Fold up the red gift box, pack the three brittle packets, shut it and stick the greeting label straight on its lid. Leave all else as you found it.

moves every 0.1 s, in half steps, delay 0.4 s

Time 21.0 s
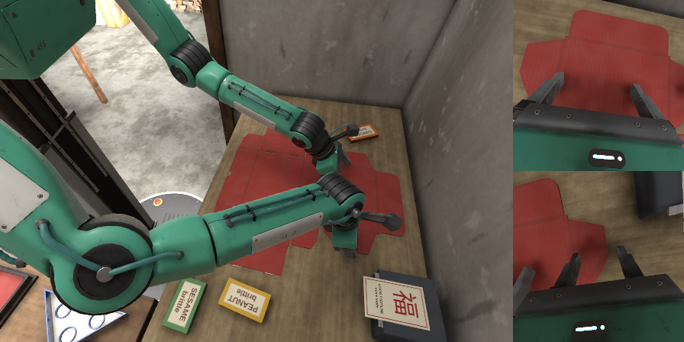C551 R555655313534594500476509403061e452576281 L564655360564575484476500403110e453588417

R498516502
R497514504
R502510514
R506504527
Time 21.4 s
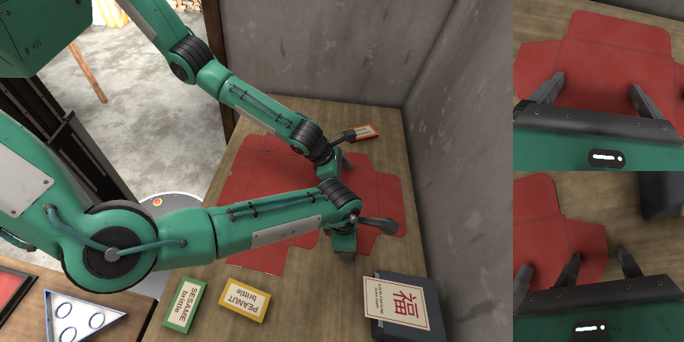C551 R555656313536593499477508403061e453576283 L565656359567572483475500403110e454587416

R509504538
R509502538
R506502525
hold
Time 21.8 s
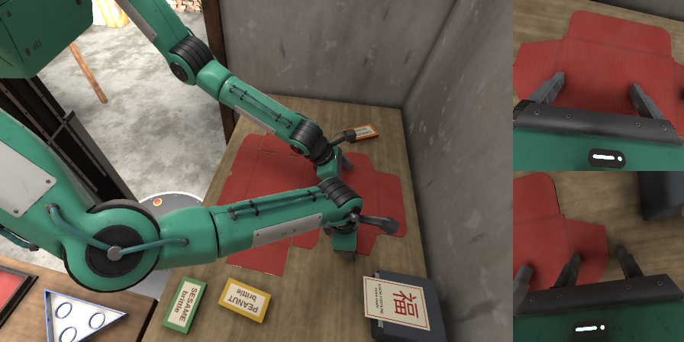C551 R555656313535594498476507403062e454576284 L565656359567572483475500403110e454587416

R505492519e503498496
R505482521e501496490
R505470523507498497500e500496486
R506462529511498496500
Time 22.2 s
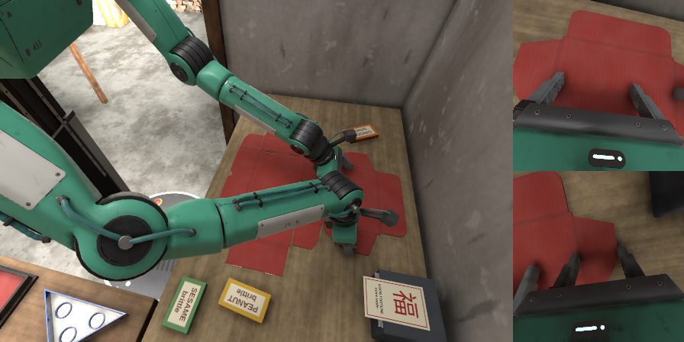C551 R556656317534594497475506403063e455576287 L565656359567572483475500403110e454587416

R509460536517498496500
R510458542521498495500
R513460548527498494500
R510470544532500490473
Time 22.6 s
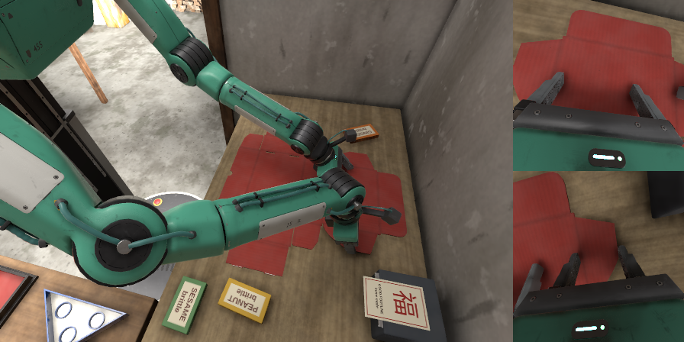C551 R556652317535594498475507403063e455575283 L565656359567572483475500403110e454588416

R500488500529502484500
R489508454525502479500 L493538507
R485526437528506476500 L493528507
R487526450532508472500 L493518507
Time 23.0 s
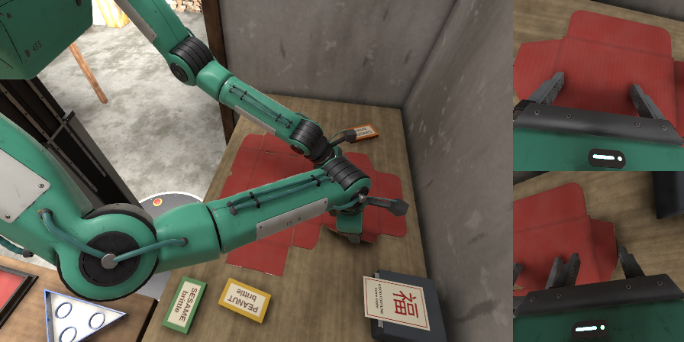C551 R557642322538592510476520405062e453575280 L565656359567572483475500403110e454587416

R488520472526506477500 L493506509
R493512491516504486500 L488494510
R496510501514504490500 L464474513
R495512503514504490500 L437458513
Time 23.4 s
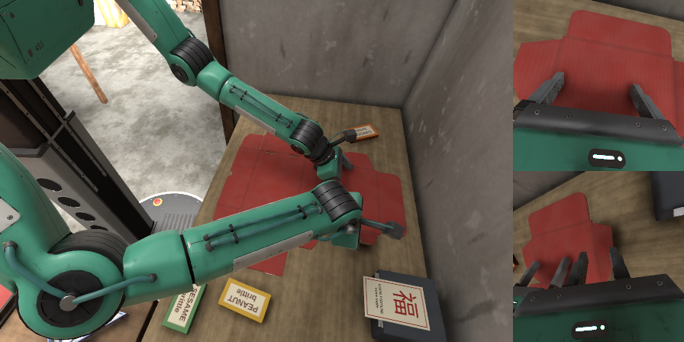C551 R556644314552582525478542412036e440581269 L565656359566573483475500403110e453588417

R495510505516504490500 L401470514
R499508510516504490500 L379488515
R504506517513502494500e508502513 L367500513
R507502521508502497500 L365500513e389538538
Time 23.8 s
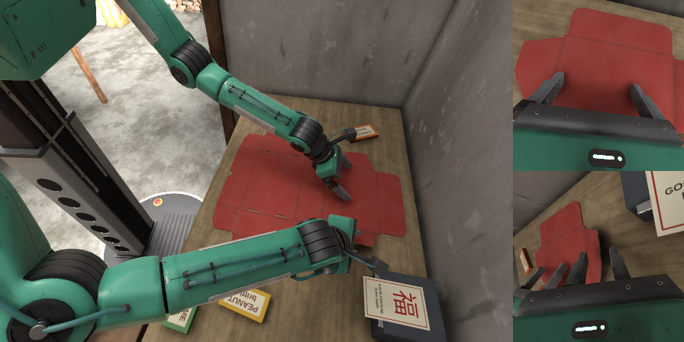C551 R555648311561571534480556419036e434583268 L560652361565574484476500403110e445594421

R509498523507500497500 L364502515
R505498523506500499500 L366502515
R504496517506500499500 L369500513
R502498512504500499464 L375504512
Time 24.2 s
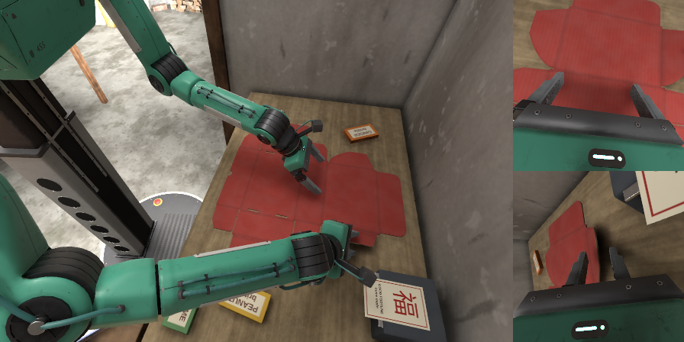C551 R556650313566564540482565426036e434584270 L535649363565574484476500403110e421605429

R499498508 L404520510
L436538507e453500517
L467544505
L489540504
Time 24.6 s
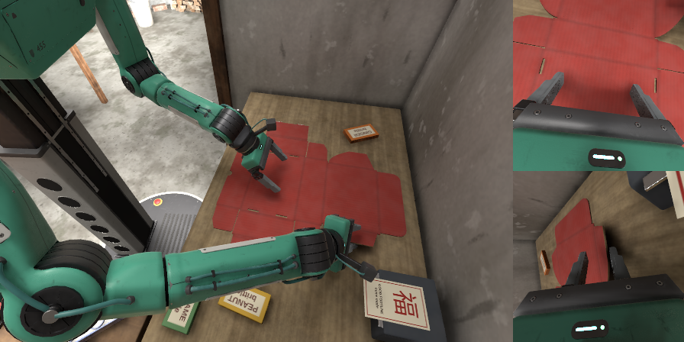C551 R557650317567561542482568429035e435585273 L507649366565574484476500403110e397608436

L498526502
hold
hold
R487480504495488491500
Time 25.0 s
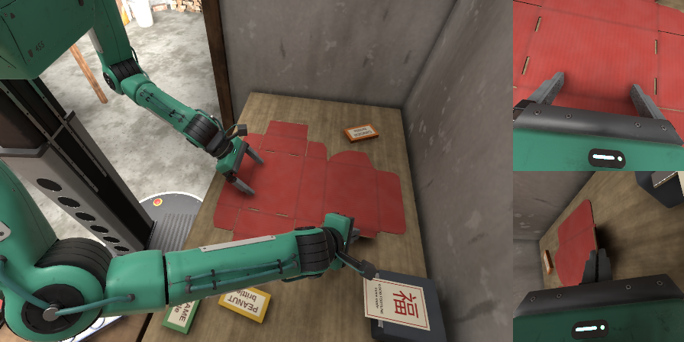C551 R557649318567560543483569430002e435585273 L496655367566574483476500403109e390608438

R476450511493476479500
R458426512494460473500
R441418514494450469500 L498526502
R431426514492444469500
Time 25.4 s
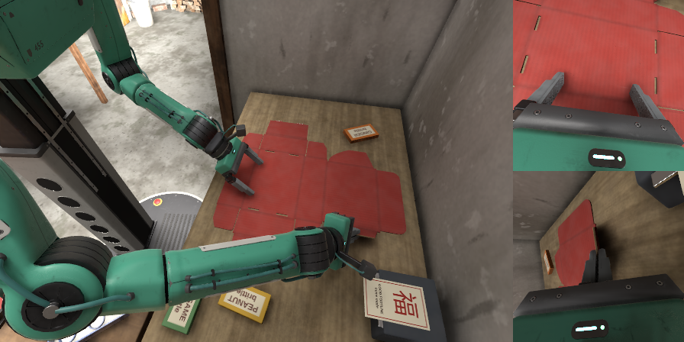C551 R557648318567560543484569430002e434585272 L496655367566573483476500403109e390608438

R427440516488442470500
R425452515484444469500
R425462515478448469500
R423472515473450466500
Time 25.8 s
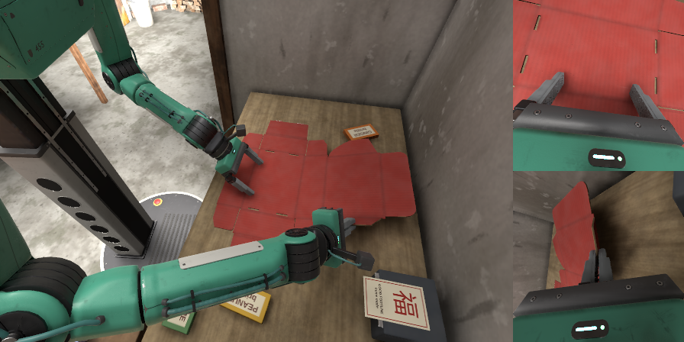C551 R549634320566547559519565426003e425585263 L496655367566573483476500403109e390608438

R423482515467452465500
R425492513465458465500
R425498513461462462500
R427506514461466460500
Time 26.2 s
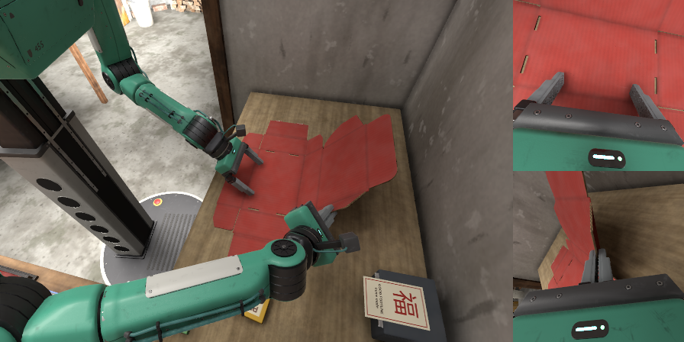C551 R534624322552542574559545433003e416584257 L496655367566573483476500403109e390608438

R429512514459470460500e459478466
R429520514458476457500e454478467
R431526514456482455500
R433536515456484453500
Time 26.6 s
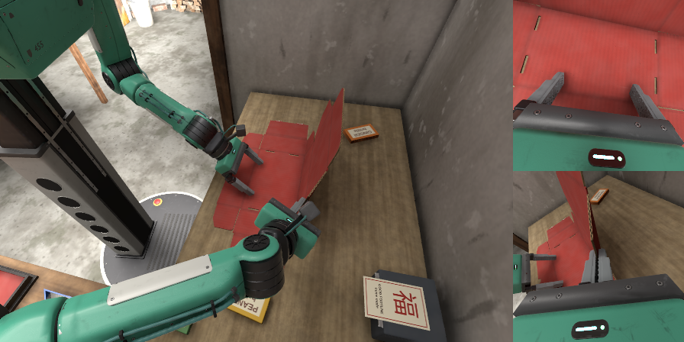C551 R520621325545546576584507446003e407582251 L496655367566573483476500403109e390608438

R435544515458488454500
R435554517460490454500
R441562516464492458500
R456560514472496470500
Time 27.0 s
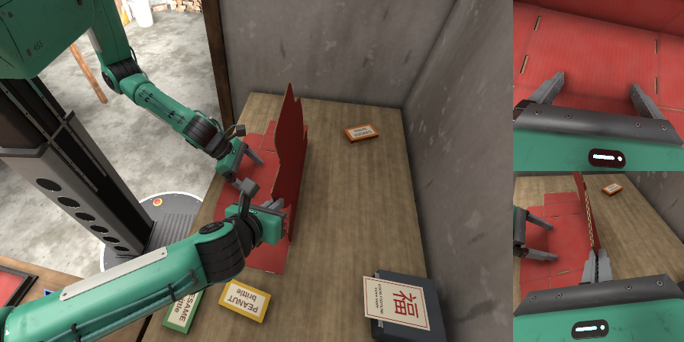C551 R506625327552550569585464462003e396579246 L496655367567573483476500403109e390608438

R468550510480500485500
R493520503492500511500
R521486497503502533500
R546462492509504550500
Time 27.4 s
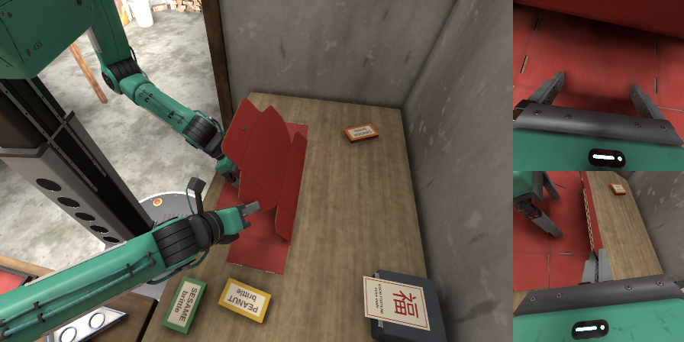C551 R494634329566545560567429479003e383581248 L496655367567573483476500403109e390608438

R560456489516506559500
R573460486517508563500e594502504
R577468487517510563500
R575482487515510565500
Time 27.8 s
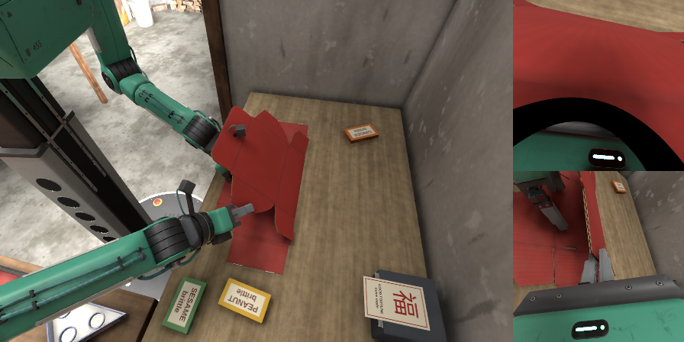C551 R494634329565549558571433478003e384583250 L496655367567573483476500403109e390608438

R573492486513508563500
R566500489511508560500
R556504492509506552520
R533506499503504533500
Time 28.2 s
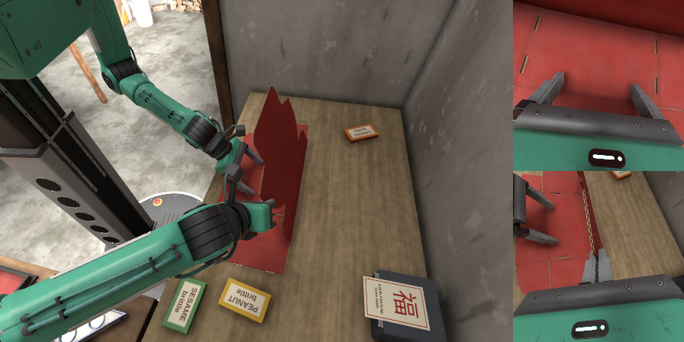C551 R508624326543565563590472466002e405582251 L496655367567573483476500403109e390608438

hold
R500498500
R497496493
R498494473501500504500
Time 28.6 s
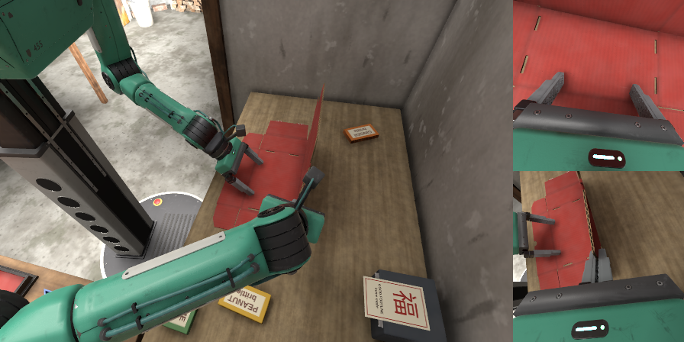C551 R521623323519571568591512462020e423581257 L496655367566573483476500403109e390608438

R497496451502504512478
R497522435503520523500
R500548431503538533500
R501560439505544535500
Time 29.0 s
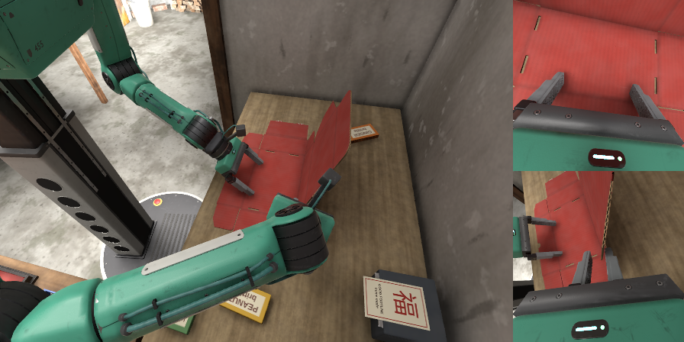C551 R521622322518571568591514461022e423580256 L496655367566573483476500403109e390608438

R501556452504538531500
R500536474501524518500
hold
hold
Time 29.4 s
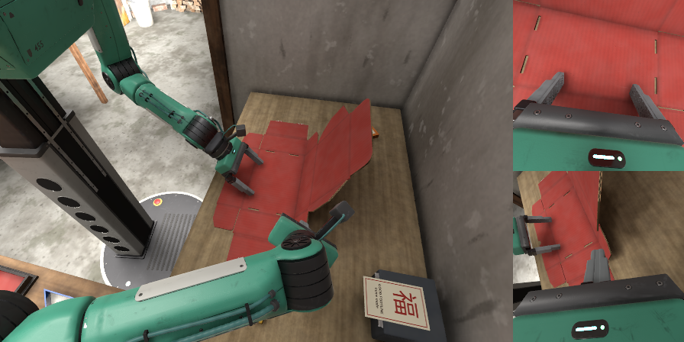C551 R521628309517573566578532446000e421579254 L496655367566573483476500403109e390608438

hold
R502500500
hold
R504514503504514511500
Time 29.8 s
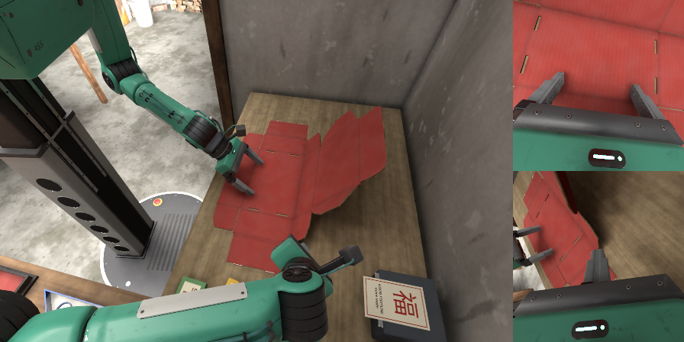C551 R521635304518574565565541436000e420580254 L496655367566573483476500403109e390608438

R505538505512538530500
R509558507518554543500
R511564508519560547500
R512562512520558545500
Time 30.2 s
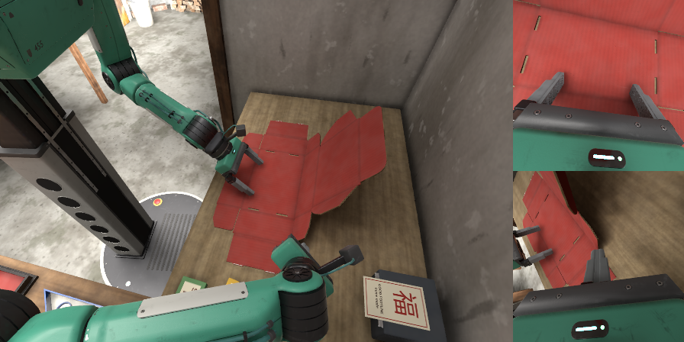C551 R522636304518574565561543434000e421580255 L496655367566573483476500403109e390608438

R515556520518554541500
R507538535512540530500
R493514549
R470494554500504500500
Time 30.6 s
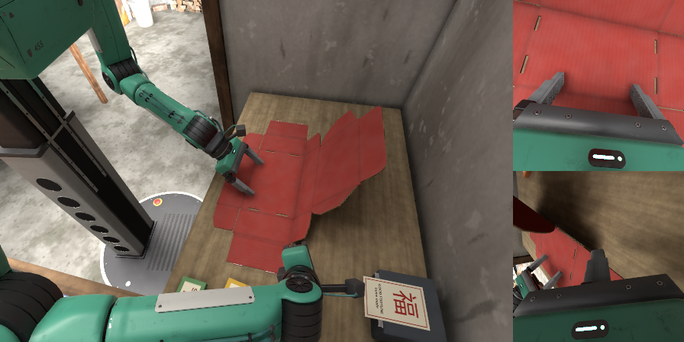C551 R524649305522571567513566426000e423585263 L496655367566573483476500403109e390608438

R450480549497500490500
R444474550494500487500
R454472564492500489500e452504483
R475478577483502493500
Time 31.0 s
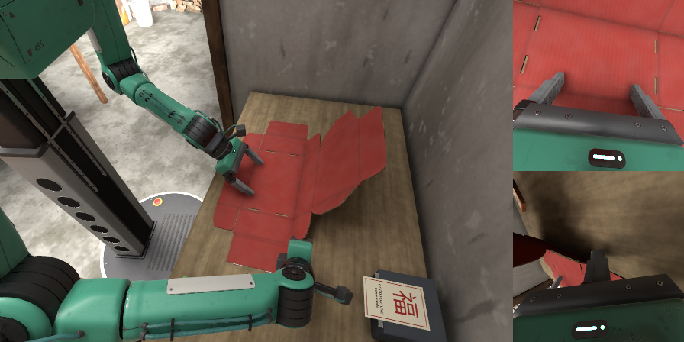C551 R523653314525570567490570430000e420589267 L496655367566573483476500403109e390608438

R496486580465506501500
R517496577461508502500
R535506566474506500500
R539514548486504498500
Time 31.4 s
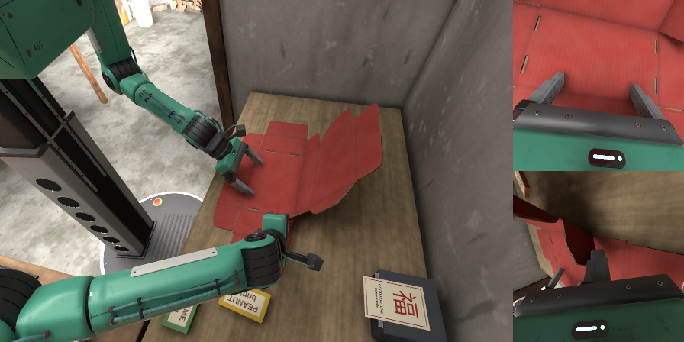C551 R513648327531573561495565424000e410590264 L496655367567573483476500403109e390608438

R538516532490502499500
R514516516492502503500
R471514502492502511500
R438512495491502517500 L497524504500502512500
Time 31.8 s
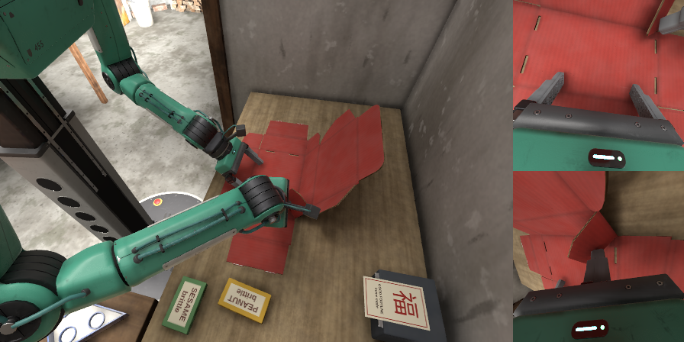C551 R519649341533584543491548413000e419593274 L496655367566573483476500403109e390608438

R424510493489502521500 L495520505494508527500
R422512493489502523500 L495514505488512539500
R426510495489502521500 L495510507484514540500
R441518500491502517500 L495508507482516540500
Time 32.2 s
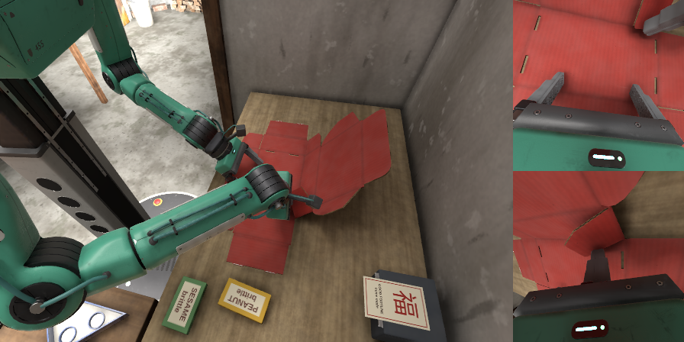C551 R515652343528589537487541410000e420594276 L496655367565574483475499403109e391608438

R472528500 L493506507482516540500
R485528504498502502500 L486506510485514532500
R478518509500504500500 L478510515491510519500
R453518517500508502500 L458514522495510509500
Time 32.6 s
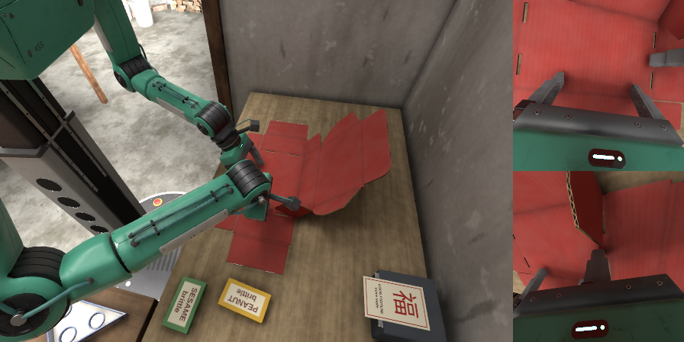C551 R500655341515594529480532407000e415595274 L495654368543586472469485406109e400608443

R423518527499512504500 L437516529497512506500
R404520535499514504500 L424516535497514506500
R404520535499516504500 L422514537497514508500
R416520532501514506500 L433514531497512508500
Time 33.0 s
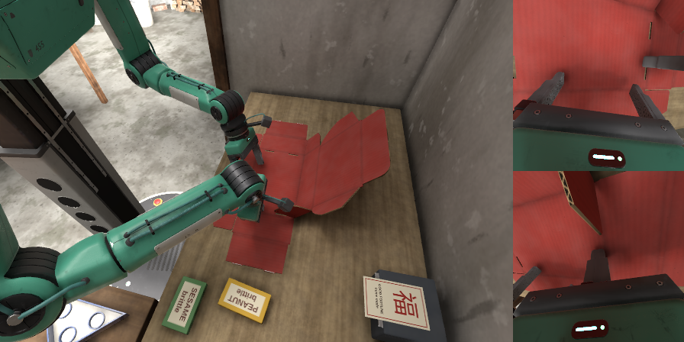C551 R496656342517594529477532408000e411596274 L492653370529589465463476410109e404607448

R436520525501510506500e459508506 L448514521497508508500
R459522518 L466504511495504507500
R476524511 L479488505
R485524508 L514478516495498503460
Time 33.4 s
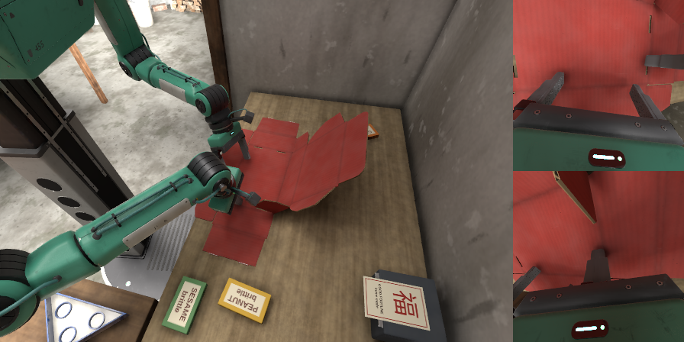C551 R479656348520595526467532411000e397599275 L478653376525589462453478415110e395606459

L563478541494496497460
L594484562493496491460
R487522506499500504500 L603488570494496489460
L579490554494498489460
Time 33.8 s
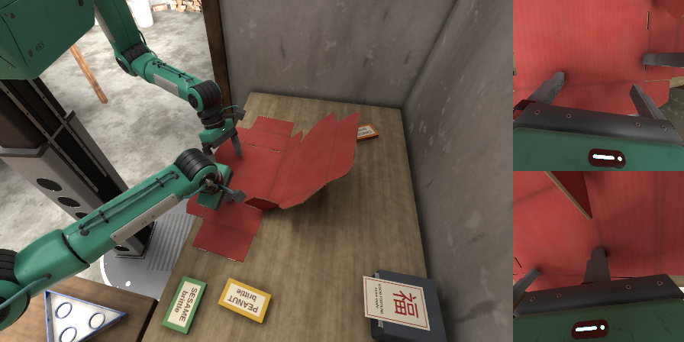C551 R476657350520595526465531412000e395599275 L476651379523589461452476416109e394606463

L537492526497500493460
L507496507500500498471
L498498500
hold
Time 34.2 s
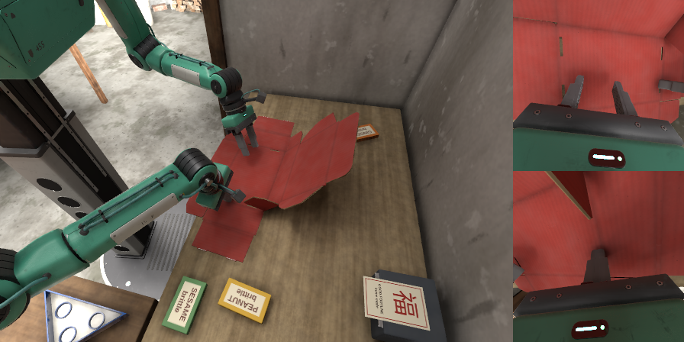C551 R475657350520595525464531412000e395599275 L495648392530585458452475416029e403604470

R487522504501500504500
hold
L498500500
hold
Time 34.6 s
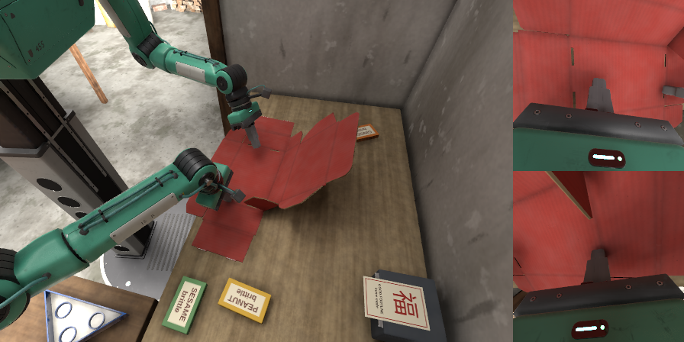C551 R475657350520595525464531412000e395599275 L496648392531585458452476416000e404603470

L498500500
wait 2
Le492504489
Le475512462
Le463516438
Le460516427
Le463514424
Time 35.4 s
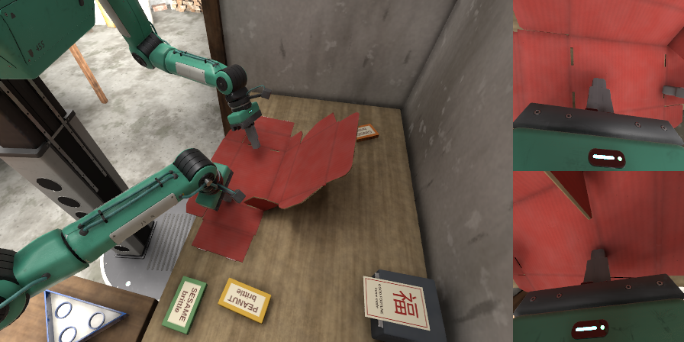C551 R475657350520595526464531412000e394599275 L496648392531585458452476416000e403604469

Le465510420
Le472506429
hold
hold
